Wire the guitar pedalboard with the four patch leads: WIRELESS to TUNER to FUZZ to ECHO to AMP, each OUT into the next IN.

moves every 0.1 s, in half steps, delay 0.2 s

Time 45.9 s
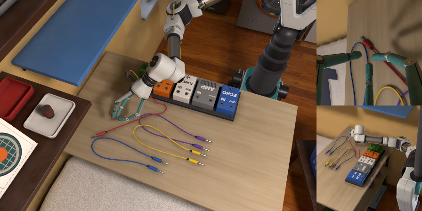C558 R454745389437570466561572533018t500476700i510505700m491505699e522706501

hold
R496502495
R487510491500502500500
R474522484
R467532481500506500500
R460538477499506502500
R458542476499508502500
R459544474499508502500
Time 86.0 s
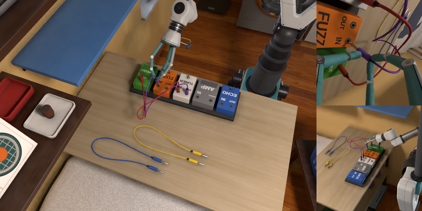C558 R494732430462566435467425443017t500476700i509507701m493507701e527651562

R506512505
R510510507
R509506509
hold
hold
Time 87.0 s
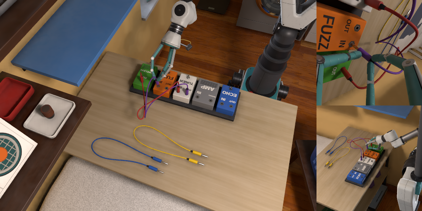C558 R495735431462566435467425443018t500476700i509507701m493507702e526652562

R509494509513500493500
R509494509513500493500
R511496510511500492500
R508496506507500495500
hold
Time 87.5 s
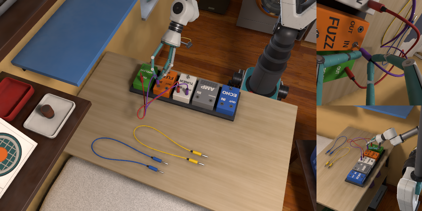C558 R496735433465572440464431437018t500476700i509508701m493508702e526649561

hold
R504498502
hold
hold
hold
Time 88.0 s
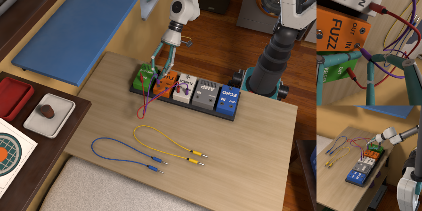C558 R497735434466574442463433436018t500476700i509507701m493508702e527647561

R504500502
R505504503
R504514505
R504524505
R506530505
R506536505
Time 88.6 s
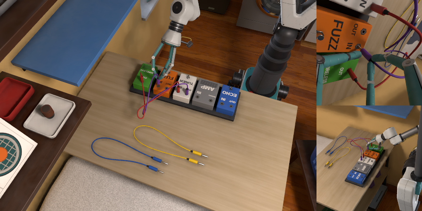C558 R497736434466574442463433436018t500476700i509508701m493508702e526648561

R505536507
R507538508
R505538507
R503532504
R500512500
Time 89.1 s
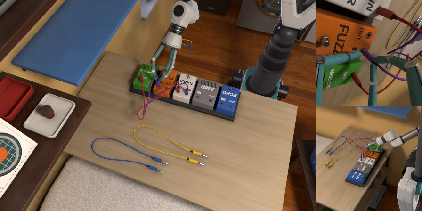C558 R498740435466573441463432437026t500476700i508514701m493515702e526650561

R497496496
R496488491i493494498m507493498
R497482492i493496498m507495498
R498484495i492500498m507499498
hold
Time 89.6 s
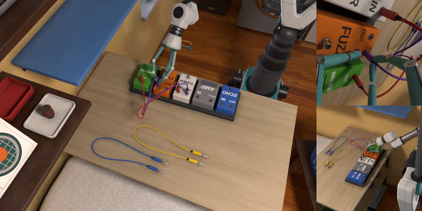C558 R497741435466574441463432436022t500476700i509511701m493512702e525651560

hold
hold
hold
hold
R510482512t500504500i511502498m488500497
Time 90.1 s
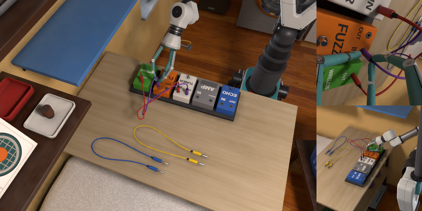C558 R497740434467574442462433436020t500476700i508509701m493510702e525650560

R518464525t500503500i514503497m485501496
R525436534m486501498
R528412528i503501500m496501500
R525396500i498500501m502500501
R525392466m503500501
R522404428
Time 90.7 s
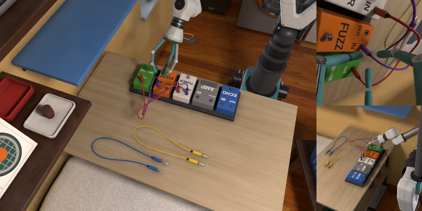C558 R499731438466574442463433436034t500479700i521512699m478511699e530642564

R520422402500502496500
R516442391497508480500
R516456393493516462500e430644423
R513468414490518454500e441684428
R509480439492518455500e458712426
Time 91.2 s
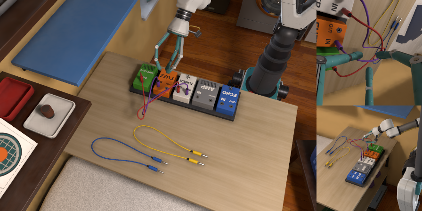C558 R503714424468575442460434436031t500479700i519511699m481511699e526642556

R508486455494516461500e477692420
R509490457496518460500
R511492445498522452500
R512494430501528442500
R514498417503530434500
